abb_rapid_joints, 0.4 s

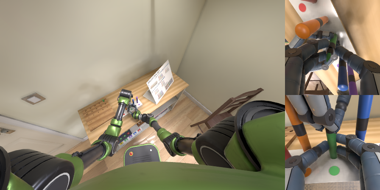R joints -19 3 52 113 -54 -37, 543 48 65, 88 46 -11, 46 -89 0, 8, tips 0 -13 144, 12 12 146, -12 12 146. L joints -22 12 87 -9 -66 -165, 551 49 109, -12 2 -99, 99 -13 -12, 9, tips 0 13 145, 12 -14 146, -12 -12 146. Torso joints 747. Base. Camera 103 -11 939, 53 -8 -84, -15 -99 0
T_ROB_R: MoveAbsJ [-19.2,2.7,52.5,112.6,-54.1,-36.6], vmax, fine, tool0;
T_ROB_R: g_MoveTo 7.5;
T_ROB_R: Set_thumb [0.0,-12.8,144.4];
T_ROB_R: Set_index [11.5,11.8,146.2];
T_ROB_R: Set_middle [-11.5,11.7,146.1];
T_ROB_L: MoveAbsJ [-21.5,11.6,86.5,-8.8,-65.9,-164.7], vmax, fine, tool0;
T_ROB_L: g_MoveTo 8.9;
T_ROB_L: Set_thumb [0.0,13.1,144.6];
T_ROB_L: Set_index [11.5,-13.8,146.4];
T_ROB_L: Set_middle [-11.5,-11.8,145.5];
Set_torso [747.1];
Set_base [0.0,0.0,0.0];

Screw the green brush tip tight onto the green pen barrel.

T_ROB_R: MoveAbsJ [-19.2,2.6,52.6,112.6,-54.1,-36.5], vmax, fine, tool0;
T_ROB_R: g_MoveTo 0.0;
T_ROB_R: Set_thumb [0.0,9.9,132.5];
T_ROB_R: Set_index [11.5,-8.2,137.1];
T_ROB_R: Set_middle [-11.5,-9.7,135.4];
T_ROB_L: MoveAbsJ [-24.5,14.4,82.9,-28.9,-80.4,-119.8], vmax, fine, tool0;
T_ROB_L: g_MoveTo 16.0;
T_ROB_L: Set_thumb [0.0,15.6,145.2];
T_ROB_L: Set_index [11.5,-15.4,146.4];
T_ROB_L: Set_middle [-11.5,-15.2,146.0];
Set_base [-0.1,-0.2,0.0];
